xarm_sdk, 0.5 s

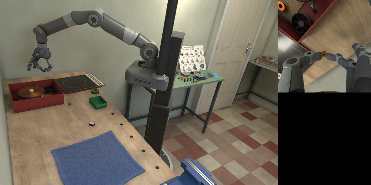R 778 141 995, 5 0 -100, 100 5 5, 11, tips 0 -20 158, 30 95 176, 0 14 160, -30 95 176. Base. Camera -201 1317 1615, 19 -87 -46, -96 -27 12
arm.set_servo_cartesian([778.2, 141.4, 995.2, 177.1, -0.1, 92.7])
arm.set_gripper_position(60)
arm.move_thumb(0.0, -19.6, 158.4)
arm.move_index(30.3, 95.3, 175.6)
arm.move_middle(0.0, 14.5, 159.8)
arm.move_ring(-30.3, 95.1, 175.9)
base.move(0.0, 0.0, 0.0)

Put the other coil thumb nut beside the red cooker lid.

arm.set_servo_cartesian([783.3, 127.1, 911.8, 177.0, 0.0, 93.4])
arm.set_gripper_position(0)
arm.move_thumb(0.0, -13.1, 154.9)
arm.move_index(30.3, 94.9, 175.8)
arm.move_middle(0.0, 5.3, 154.9)
arm.move_ring(-30.3, 94.9, 176.0)
